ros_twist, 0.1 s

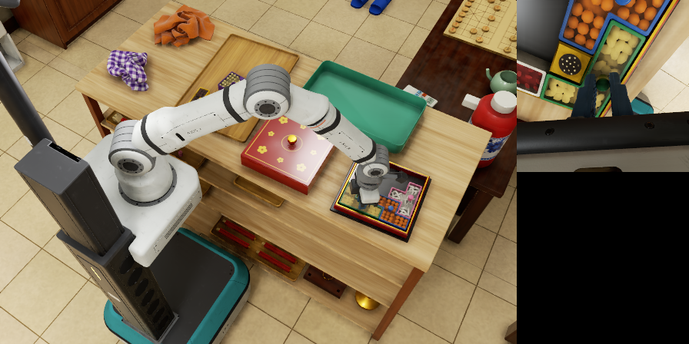R 371 -534 53, 3 1 -100, -82 -57 -3, 15. Base. Camera -400 -681 1314, 46 31 -83, 52 -85 -2

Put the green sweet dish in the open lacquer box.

twist: {linear: {x: 0.000, y: 0.000, z: 0.000}, angular: {x: 0.00, y: 0.00, z: 0.00}}
gripper: {position: 0.036}
cmd_vel: {linear: {x: 0.000, y: 0.000}, angular: {z: 0.00}}
